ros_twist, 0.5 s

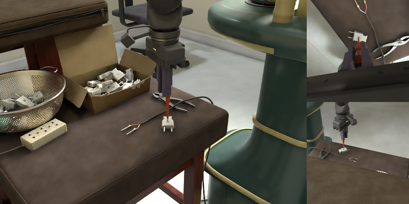R 85 402 110, 0 1 -100, 95 -30 -1, 14. Camera -411 885 464, 65 -58 -49, -68 -74 -2

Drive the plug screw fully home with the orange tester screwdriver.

twist: {linear: {x: 0.011, y: -0.015, z: 0.002}, angular: {x: 0.00, y: 0.02, z: -1.95}}
gripper: {position: 0.005}
